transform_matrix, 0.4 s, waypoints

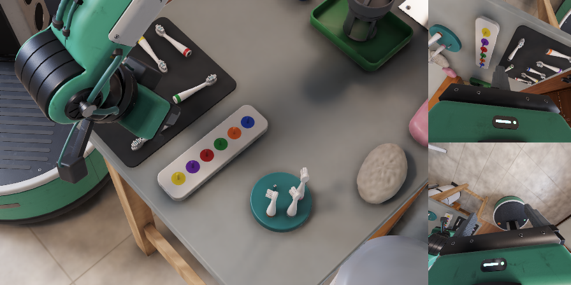R 572 84 313, 0 0 -100, 0 -100 0, 110. L 379 466 71, -30 40 -86, -60 -78 -16, 0. Camera 755 546 757, -44 -2 -90, -5 100 0
right matrix: 1.000 0.001 -0.002 0.572 0.001 -1.000 -0.002 0.084 -0.002 0.002 -1.000 0.313; gripper: 0.110
left matrix: 0.740 -0.602 -0.300 0.379 -0.473 -0.783 0.404 0.466 -0.478 -0.157 -0.864 0.071; gripper: 0.000

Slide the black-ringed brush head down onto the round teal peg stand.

right matrix: 1.000 0.001 -0.001 0.572 0.001 -1.000 -0.001 0.085 -0.001 0.001 -1.000 0.313
left matrix: 0.486 -0.731 -0.480 0.386 -0.520 -0.683 0.513 0.432 -0.702 0.001 -0.712 0.054; gripper: 0.032
